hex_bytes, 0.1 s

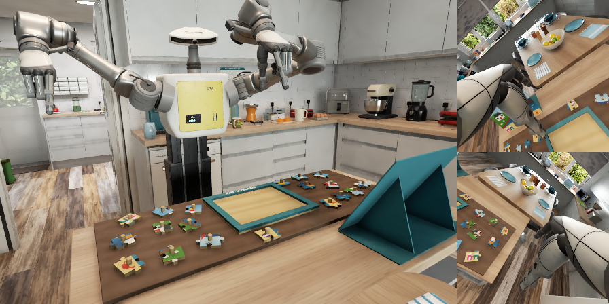R -456 44 699, 0 100 0, 49 0 -87, 71, tips 9 -9 133, 16 109 135, 7 47 80, -11 43 72. L 117 0 752, 0 100 0, -46 0 89, 71, tips 9 9 133, 16 -109 135, 7 -47 80, -11 -44 72. Base. Camera 412, -1 24 97, 100 3 0

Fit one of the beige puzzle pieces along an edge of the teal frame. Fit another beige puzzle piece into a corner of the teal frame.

8898108A580380175275180982C7FF8007D27FE8008008008008008007668768A68017FC8A07468097D47FF80082C7FD800800800800800800800800800
